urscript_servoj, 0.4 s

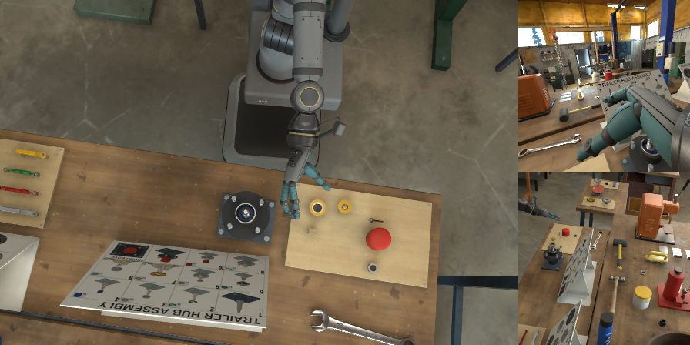R joints 16 -17 24 125 95 -5 -26, 523 79 268, 66 51 -55, 69 -70 18, 81, tips 13 -11 103, 20 88 105, 5 89 106. Torso joints 503. Base. Camera 685 -26 1172, -23 -1 -97, -8 100 1
servoj([0.2844, -0.2953, 0.4116, 2.1895, 1.6529, -0.0816, -0.4564])
rq_move(0)
set_thumb([0.013, -0.011, 0.103])
set_index([0.020, 0.088, 0.105])
set_middle([0.005, 0.089, 0.106])
set_torso([0.503])
set_base([0.000, 0.000, 0.0000])

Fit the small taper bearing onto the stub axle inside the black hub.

servoj([-0.1248, -0.1266, 0.2046, 2.1842, 2.0132, -0.3856, -0.8365])
set_thumb([0.013, -0.010, 0.103])
set_index([0.020, 0.090, 0.105])
